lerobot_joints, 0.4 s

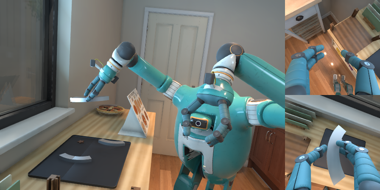R joints 128 59 -93 86 -95 95 -13, 589 -247 335, 41 -39 -82, -50 -85 15, 25, tips 0 -22 145, 12 17 145, -12 23 147. L joints 95 65 -44 97 -107 100 -38, 575 239 336, 54 4 -84, 5 -100 -1, 44, tips 0 31 145, 12 -30 146, -12 -30 147. Torso joints 468. Base. Camera 1006 453 496, -71 -69 -17, -70 70 10
{"right_j1.pos": 127.6, "right_j2.pos": 58.9, "right_j3.pos": -93.3, "right_j4.pos": 85.7, "right_j5.pos": -95.0, "right_j6.pos": 94.5, "right_j7.pos": -13.2, "right_grip.pos": 20, "right_thumb_x.pos": 0.0, "right_thumb_y.pos": -21.8, "right_thumb_z.pos": 145.1, "right_index_x.pos": 11.5, "right_index_y.pos": 17.0, "right_index_z.pos": 145.4, "right_middle_x.pos": -11.5, "right_middle_y.pos": 23.4, "right_middle_z.pos": 147.0, "left_j1.pos": 95.4, "left_j2.pos": 64.6, "left_j3.pos": -43.7, "left_j4.pos": 97.3, "left_j5.pos": -106.7, "left_j6.pos": 100.2, "left_j7.pos": -38.1, "left_grip.pos": 35, "left_thumb_x.pos": 0.0, "left_thumb_y.pos": 30.9, "left_thumb_z.pos": 145.1, "left_index_x.pos": 11.5, "left_index_y.pos": -29.9, "left_index_z.pos": 146.5, "left_middle_x.pos": -11.5, "left_middle_y.pos": -29.6, "left_middle_z.pos": 146.7, "t1.pos": 468.1, "forward.pos": 0.0, "left.pos": 0.0, "turn_left.pos": 0.0}

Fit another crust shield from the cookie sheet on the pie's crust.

{"right_j1.pos": 127.7, "right_j2.pos": 59.1, "right_j3.pos": -92.8, "right_j4.pos": 86.9, "right_j5.pos": -94.5, "right_j6.pos": 95.6, "right_j7.pos": -12.3, "right_grip.pos": 8, "right_thumb_x.pos": 0.0, "right_thumb_y.pos": -17.0, "right_thumb_z.pos": 143.8, "right_index_x.pos": 11.5, "right_index_y.pos": 17.3, "right_index_z.pos": 145.3, "right_middle_x.pos": -11.5, "right_middle_y.pos": 15.1, "right_middle_z.pos": 145.0, "left_j1.pos": 95.3, "left_j2.pos": 64.6, "left_j3.pos": -43.7, "left_j4.pos": 97.4, "left_j5.pos": -106.7, "left_j6.pos": 100.2, "left_j7.pos": -38.1, "left_grip.pos": 34, "left_thumb_x.pos": 0.0, "left_thumb_y.pos": 30.3, "left_thumb_z.pos": 145.0, "left_index_x.pos": 11.5, "left_index_y.pos": -30.0, "left_index_z.pos": 146.4, "left_middle_x.pos": -11.5, "left_middle_y.pos": -29.5, "left_middle_z.pos": 146.7, "t1.pos": 468.6, "forward.pos": -0.2, "left.pos": -0.1, "turn_left.pos": 0.0}
